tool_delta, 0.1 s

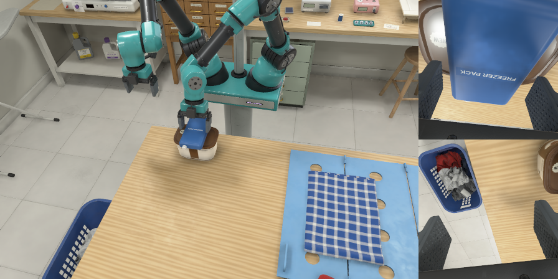R -308 749 1014, 0 100 0, 96 0 -29, 94. L -119 873 929, -7 97 -25, 97 0 -25, 94. Camera 1015, -5 71 70, 100 7 0

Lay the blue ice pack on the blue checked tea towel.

R500500500 L501500512500500500500
